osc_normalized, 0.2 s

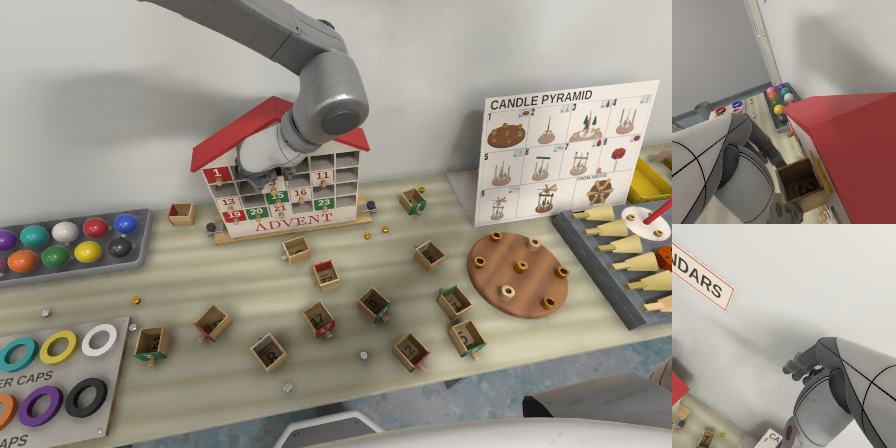R 579 -326 581, 0 0 -100, 100 0 0, 104, tips 9 -10 133, 25 112 135, 7 113 135, -11 113 131. L 571 25 234, 31 -1 -95, 2 -100 2, 25, tips 14 -21 134, 16 -76 135, 7 -49 67, -11 -47 60. Base. Camera 129 -16 659, 59 -11 -80, -18 -98 0

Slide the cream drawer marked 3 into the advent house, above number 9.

[0.000, 0.000, 0.000, 0.000, 0.000, 0.000, -1.00, 0.000, 0.000, 0.000, 0.000, 0.000, 0.000, 0.000, 0.000, 0.000, 0.000, 0.000, 0.000, 0.058, 0.008, -0.012, -0.001, -0.028, -0.017, 0.80, 0.000, 0.000, 0.000, 0.000, 0.000, 0.000, 0.000, 0.000, 0.000, 0.000, 0.000, 0.000, 0.000, 0.000, 0.000]
